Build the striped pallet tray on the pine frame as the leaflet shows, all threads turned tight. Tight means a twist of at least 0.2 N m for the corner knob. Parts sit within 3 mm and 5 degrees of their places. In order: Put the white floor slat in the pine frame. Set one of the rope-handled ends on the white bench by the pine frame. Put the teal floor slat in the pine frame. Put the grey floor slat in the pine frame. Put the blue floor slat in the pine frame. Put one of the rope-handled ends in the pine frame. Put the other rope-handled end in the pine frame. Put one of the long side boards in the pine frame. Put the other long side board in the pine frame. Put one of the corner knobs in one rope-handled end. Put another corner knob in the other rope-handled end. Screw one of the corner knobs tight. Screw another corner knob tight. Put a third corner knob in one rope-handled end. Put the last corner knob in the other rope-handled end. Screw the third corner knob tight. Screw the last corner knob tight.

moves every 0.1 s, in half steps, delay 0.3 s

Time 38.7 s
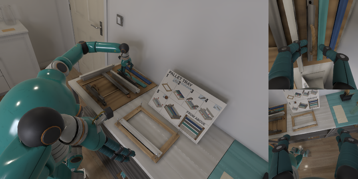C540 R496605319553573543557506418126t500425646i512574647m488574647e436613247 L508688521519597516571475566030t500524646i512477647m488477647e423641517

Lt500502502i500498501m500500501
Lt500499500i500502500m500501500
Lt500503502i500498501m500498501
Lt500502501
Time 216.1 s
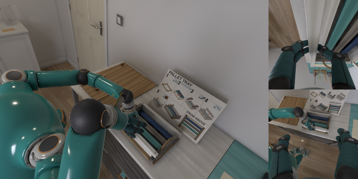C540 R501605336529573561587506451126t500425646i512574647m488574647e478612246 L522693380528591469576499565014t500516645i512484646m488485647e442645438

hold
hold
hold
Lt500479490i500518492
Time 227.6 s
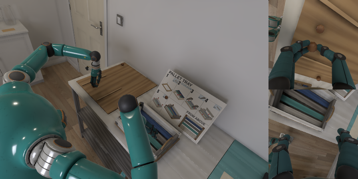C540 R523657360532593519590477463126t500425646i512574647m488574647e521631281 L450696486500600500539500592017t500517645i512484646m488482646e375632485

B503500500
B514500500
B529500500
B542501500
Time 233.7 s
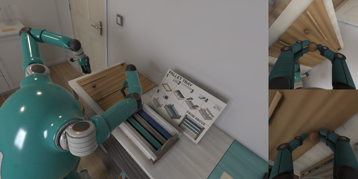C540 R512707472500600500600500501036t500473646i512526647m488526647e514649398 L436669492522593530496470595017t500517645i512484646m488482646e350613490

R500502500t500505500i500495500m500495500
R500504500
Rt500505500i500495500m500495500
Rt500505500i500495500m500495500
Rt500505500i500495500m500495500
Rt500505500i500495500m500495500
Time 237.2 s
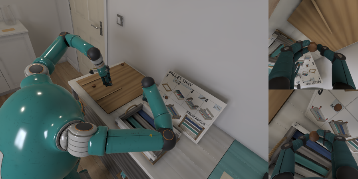C540 R550679430528590534596477482016t500484645i512517646m488517646e547641339 L479666455536592513497487599017t500517645i512484646m488482646e404619499

R570502428487508507500 L535530421491502511500
R570510428481508515500 L530536420493502521500
R568514433479508521500 L528534422494502525500
R563516438479508524500 L520534429494500528500
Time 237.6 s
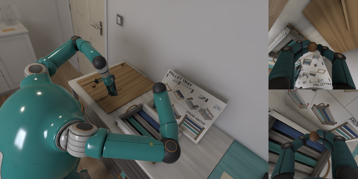C540 R565678413531592526594475476016t500484645i512517646m488517646e547637325 L489671437536593506498494600017t500517645i512484646m488482646e423622493

R554518447480506525500 L513534439497500528500
R544522457483504522500 L510532453498500524500
R536524465487504518500 L507532462497500520500
R526524475491504514500 L504530473497500514500
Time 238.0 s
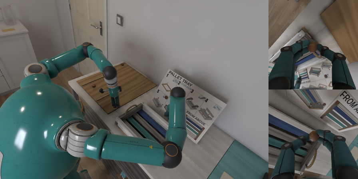C540 R579681398517598511595486474016t500484645i512517646m488517646e546636322 L494679419518598502499498600017t500517645i512484646m488482646e441626481

R516522482493502510500 L503526483497500508500
R507514490 L503516492499500504500
hold
hold
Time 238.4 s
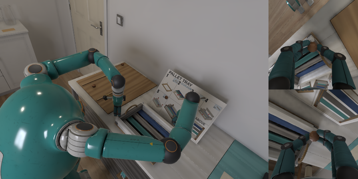C540 R587686390502600502596498472016t500484645i512517646m488516646e547637327 L495686411502600500500500600017t500517645i512484646m488482646e450630471

hold
hold
hold
hold
R500502500 L500502500
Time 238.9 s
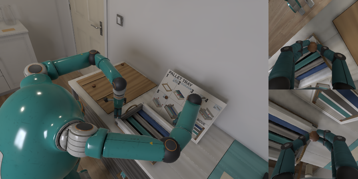C540 R588688388500600500596500472016t500484645i512517646m488516646e547638327 L496688410500600500500500600017t500517645i512484646m488482646e451631470

R499506499 L499504499
R497510500 L500508497
R499510499 L503508497
R500508500 L503508497
R500506500 L501508499
L500508500
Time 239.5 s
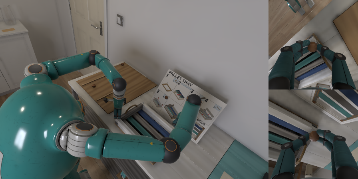C540 R588689388500600500596500472016t500484645i512517646m488516646e547638327 L496689409500600500500500600017t500517645i512484646m488482646e451632470

R499504499 L499506501
L499504499
hold
R501500499 L501502499
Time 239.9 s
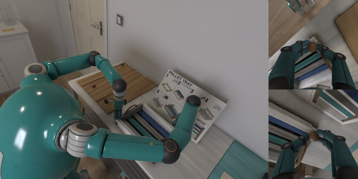C540 R588690388500600500596500472016t500484645i512517646m488516646e547639327 L496691409500600500500500600017t500517645i512484646m488482646e452633470

R503500500
R501500501 L501502501
R500500503 L500500503
R497500503 L497500503
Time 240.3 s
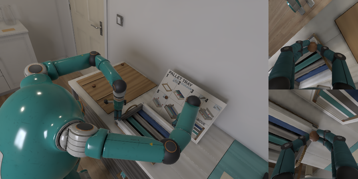C540 R588691388500600500596500472016t500484645i512517646m488516646e547639327 L496691409500600500500500600017t500517645i512484646m488482646e452633470

hold
R499502499 L499500499i500510497m500515494
R500504497
R501506499 L500502497
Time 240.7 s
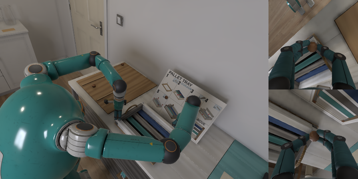C540 R588691388500600500596500472016t500484645i512517646m488516646e547639327 L496691409500600500500500600017t500517645i512484646m488482646e452633470

R501510499 L501504499
R501512499 L501506501
R500500500 L500500500
hold
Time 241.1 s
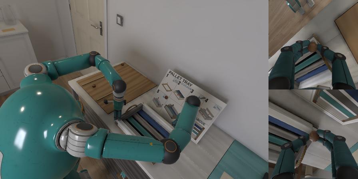C540 R588691388500600500596500472016t500484645i512516646m488516646e547639327 L496691409500600500500500600017t500517645i512484646m488482646e452633470

hold
hold
hold
hold
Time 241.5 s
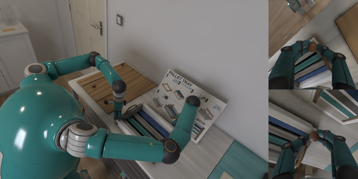C540 R588691388500600500596500472015t500484645i512516646m488516646e547639327 L496692409500600500500500600017t500517645i512484646m488483646e452633470

hold
R500504500 L501502501
R500506500 L501504501
R500510500 L500506500
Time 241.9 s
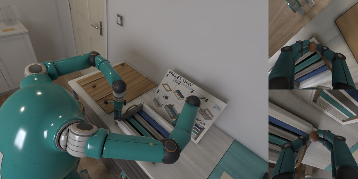C540 R588691388500600500596500472015t500484645i512516646m488516646e547639327 L496692409500600500500500600017t500517645i512484646m488483646e452633470

R500512500 L501506499
R500500500t500514495m500487495 L500500500
hold
hold
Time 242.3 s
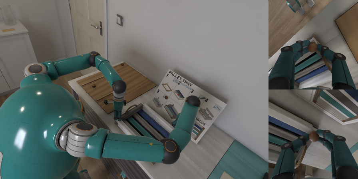C540 R588691388501600500596499472015t500484645i512516646m488516646e547639327 L496692409500600500500500600017t500517645i512484646m488482646e452634470

R500502500
hold
hold
hold
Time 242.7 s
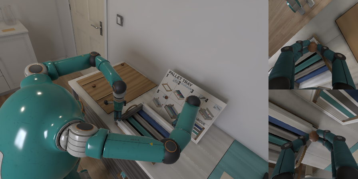C540 R588691388500600500596500472016t500483645i512516646m488515646e547639327 L496693409500600500500500600017t500517645i512484646m488482646e452634470

R500504500
R500506500
R500510500
R500512500
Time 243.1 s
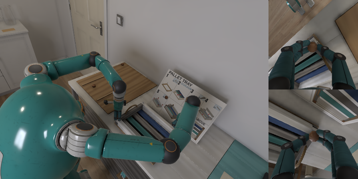C540 R588691388500600500596500472016t500483645i512516646m488515646e547639327 L496692409500600500500500600017t500517645i512484646m488483646e452634470

R500512500
R500500500m500489496
hold
hold
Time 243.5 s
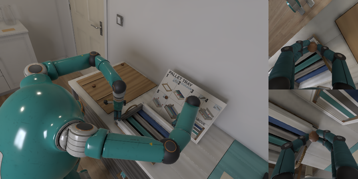C540 R588691388501600500596499472015t500483645i512516646m488515645e547640327 L496692409500600500500500600017t500517645i512484646m488483646e452634470

Rt500516493
hold
hold
R501500499
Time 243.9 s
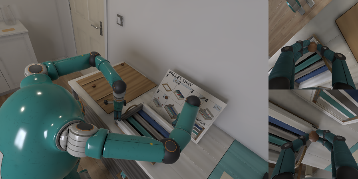C540 R588691388500600500596500472015t500483645i512516646m488515646e547639327 L496692409500600500500500600016t500517645i512484646m488483646e452634470

R501494499
R500490497
hold
R501500499
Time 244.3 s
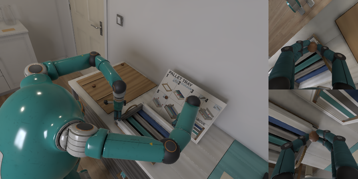C540 R588691388500600500596500472015t500483645i512516646m488515646e547639327 L496692409500600500500500600016t500517645i512484646m488483646e452634470

R500506500
R500508500
hold
R500502497
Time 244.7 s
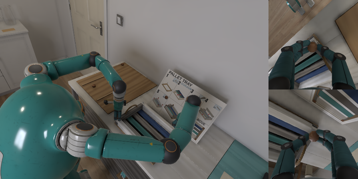C540 R588690388500600500596500472015t500483645i512516646m488515646e547639327 L496692409500600500500500600016t500517645i512484646m488483646e452634470

R500502497
R503500500
R503502503
hold
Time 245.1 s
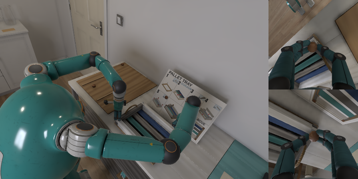C540 R588691388500600500596500472015t500483645i512516646m488515646e547639326 L496692409500600500500500600016t500517645i512484646m488483646e452634470

R497500503
R496500501
hold
R499502496
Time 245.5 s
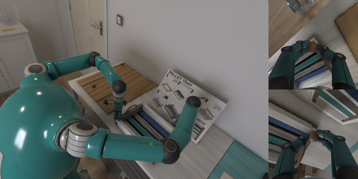C540 R588691388500600500596500472015t500483645i512516646m488515646e547639327 L496692409500600500500500600016t500517645i512484646m488483646e452634470

R500504497
R501506499
R501508499
R500508500
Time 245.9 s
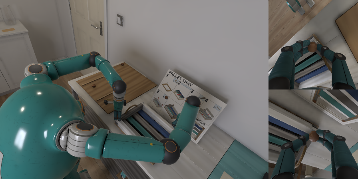C540 R588691388500600500596500472015t500483645i512516646m488515646e547639326 L496692409500600500500500600016t500517645i512484646m488483646e452634470

R500506500
hold
hold
R500502500500536500500 L500500500500544500500m500513495
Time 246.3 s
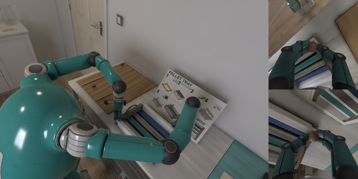C540 R588693388500600500596500472015t500483645i512516646m488515646e547640326 L496692409500600500500500600016t500517645i512484646m488483646e452634470

R500502500501574499500t500515494i500488495m500490496 L503500500500588500500
R501504501501588499500 L501500499500602500500
R501504501500588500500 L501500499500602500500t500487495i500509497
R501502501500588500500t500514494i500489496 L501500499500602500500
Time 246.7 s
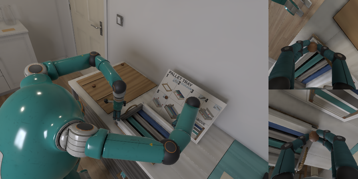C540 R588693388500600500589500454015t500483645i512516646m488515646e547640326 L496692409500600500523500597016t500517645i512484646m488482646e452634470

R501502501501588499500m500490497 L501500499500604500500
R501502499501588499500 L500500497500604500500
R501502499500586500500t500514495 L499500499499604501500i500508497m500512496
R501504499500588500500 L499500499499604501500
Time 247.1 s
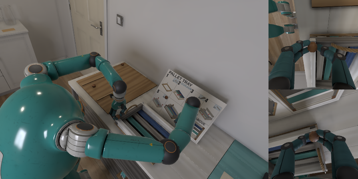C540 R588693388500600500541500409015t500483645i512516646m488516646e547641327 L496692409500600500585500553017t500517645i512484646m488483646e452634470

R503504500500588497500 L499502499500602500500
R501502499500588497500 L499502499500604500500
R501504499500586500500 L497500497500602500500
R501504499500586500500 L496500499500602500500
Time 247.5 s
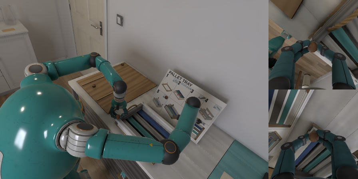C540 R588693388500600500476500403015t500483645i512516646m488515646e547641327 L497692409500600500597500477017t500517645i512485646m488483646e452635469

R501504499500588500500 L497500500499604501500
R501504499501588499500 L497500500499604501500
R500504497500588497500 L496500501500604500500
R500504497499588499500 L496500501500604500500
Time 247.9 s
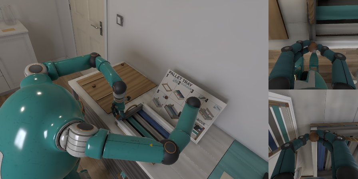C540 R589693388500600500421500438015t500483645i512516646m488515646e547642327 L496692408501600500553500415017t500518645i512485646m488483646e452635469

R500504497500586500500 L496502501500602500500
R500504497501586499500 L496502501500602500500
R500504497501588499500 L497500503500604500500
R500504497500588500500 L497500503500604500500
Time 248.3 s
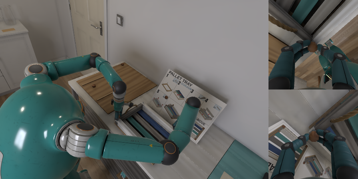C540 R589693388501600500400501500015t500483645i512516646m488515646e547642327 L496692408500600500477500403017t500518645i512485646m488483646e452635469

R499504499500588500500 L497500503500604500500
R499504499500586500500 L499500504500602500500
R499504499500586500500t500514494i500490497m500491497 L499500504500602500500
R499504499499588499500 L499500504500602500500
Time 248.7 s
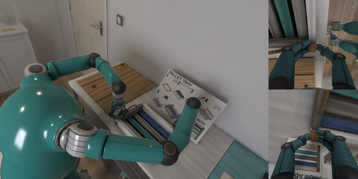C540 R589693388500600500422500562015t500483645i512516646m488515646e547643327 L496693408501600500414500448017t500517645i512484646m488483646e452636470

R499504499499588499500 L500500503500602500500
R499504499501586499500 L500500503500602500500
R497504500501582499500 L500500503500596500500
R497504500500550500500 L500500503500560500500
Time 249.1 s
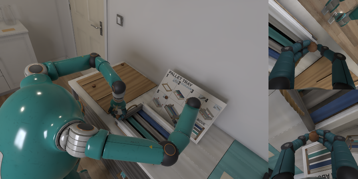C540 R588693387500600500477500597015t500483645i512516646m488515646e546644327 L495693408501600500403501523017t500517645i512484646m488483646e452636470

R500504500499516501500 L501500501500522500500
hold
hold
Rt500511496i500492498m500493498 L500500500500496500500t500490496i500506498m500509497
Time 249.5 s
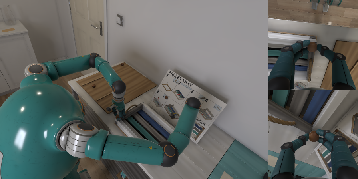C540 R588693387501600501524499597015t500483645i512516646m488516646e546644326 L495693409500600500430501572017t500517645i512484646m488483646e452636470

R500504500500494500500t500504499i500497499m500497499 L500500500500494500500t500497499i500502499m500503499
R500504500499486499500t500499500i500501500m500501500 L501500501500488500500t500501500i500499500m500499500
R500504500499474499500t500498500i500502500m500502500 L501500501501476501500t500502500i500498500m500498500
R500504500499442501500t500497500i500503500m500503500 L500500500501444501500t500503500i500497500m500497500
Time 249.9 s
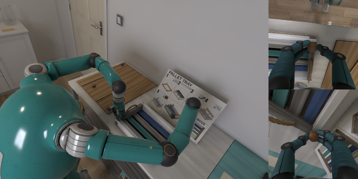C540 R588693387500600500524500597016t500483645i512516646m488516646e546644327 L495693409500600500430501571017t500517645i512484646m488482646e452636470

R500502500500410503500t500496500i500504500m500504500 L499500499500414500500t500504500i500496500m500497500
R500500500499396501500t500493500i500507500m500507500 L499498499500402500500t500506500i500493500m500495500
R501498501499394501500i500508501 L500498500500398500500
R501498501499394501500i500508501 L501500499500396500500i500496500
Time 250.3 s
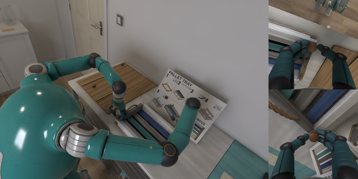C540 R588693387500600500491500600022t500480646i512519646m488519646e546644327 L495693409500600500411500545023t500520645i512481646m488479646e452636470

R501500501500394500500t500499500i500502501 L501500499500398500500i500499500m500499500
R501500501500394500500i500499500 L500500497500398500500
R501498501499396501500 L500500497500398500500
R501498501499394501500 L501500499500398500500e501492499
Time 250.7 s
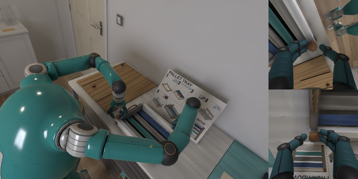C540 R589693388500600500422500562035t500474646i512527647m488525646e546643327 L495692409500600500405500470033t500525645i512475646m488475646e452636470

R499500501499394501500 L501500499501398501500
R499500501499394501500 L500500500501398501500
R500498503500394503500 L500500500500396500500
R500498503500394503500 L501500501501398499500
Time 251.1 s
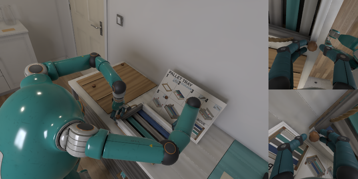C540 R589693388501600500401501487034t500474646i512525647m488525646e547642327 L496692408500600499453500412033t500526645i512475646m488475646e452635470

R499500501500394500500 L503500500500398500500
R499500499500396500500 L503500500500398500500
R499500499499394501500 L501500501501396501500
R499500501499394501500 L501500501501398501500
